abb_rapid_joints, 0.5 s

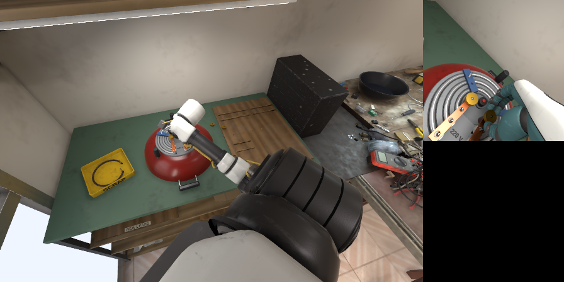R joints 7 26 107 10 -79 29, 470 -388 143, 1 1 -100, 92 -38 0, 17, tips 14 31 124, 23 63 126, 6 63 125, -10 41 57, -22 41 51. Torso joints 455. Base. Head -51 51. Camera 38 -65 732, 40 -49 -78, -78 -63 0
MoveAbsJ [6.6,26.1,106.8,10.4,-78.6,28.8], vmax, fine, tool0;
g_MoveTo 16.7;
Set_thumb [14.2,31.2,124.2];
Set_index [23.5,63.2,125.7];
Set_middle [5.6,62.5,124.7];
Set_ring [-10.0,41.2,56.7];
Set_little [-21.7,41.4,51.4];
Set_torso [454.9];
Set_base [0.0,0.0,0.0];
Set_head [-51.0,50.9];

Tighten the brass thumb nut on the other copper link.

MoveAbsJ [22.0,8.2,86.7,-29.7,-101.2,73.7], vmax, fine, tool0;
g_MoveTo 1.7;
Set_thumb [17.0,44.4,120.1];
Set_index [22.7,55.6,123.3];
Set_middle [5.9,56.9,122.5];
Set_ring [-10.2,43.4,55.6];
Set_little [-21.4,41.3,51.4];
Set_base [-0.1,0.1,0.0];
